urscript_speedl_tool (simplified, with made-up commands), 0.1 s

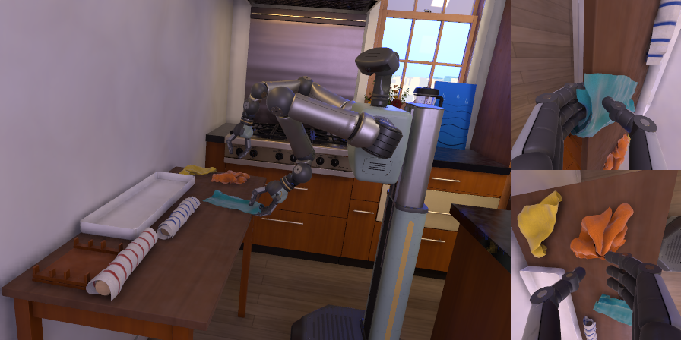R -57 393 1714, -23 97 3, 96 23 -14, 31, tips 0 -25 145, 23 23 146, 0 23 147, -23 23 146. L 44 528 1368, -71 69 11, -69 -72 10, 18, tips 0 19 145, 23 -17 146, 0 -17 147, -23 -16 147. Base. Camera 545, 2 27 96, 100 -8 0

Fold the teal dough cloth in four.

right: speedl(in_tool([0.000, 0.000, 0.000, 0.00, 0.00, 0.00]), a=5)
right: rq_move(193)
right: set_thumb([0.000, 0.000, 0.000])
right: set_index([0.000, 0.000, 0.000])
right: set_middle([0.000, 0.000, 0.000])
right: set_ring([0.000, 0.000, 0.000])
left: speedl(in_tool([-0.002, -0.013, -0.005, 0.00, 0.00, 0.00]), a=5)
left: rq_move(235)
left: set_thumb([0.000, -0.010, 0.000])
left: set_index([0.000, 0.014, 0.000])
left: set_middle([0.000, 0.014, 0.000])
left: set_ring([0.000, 0.021, 0.000])
set_base([0.000, 0.000, 0.00])
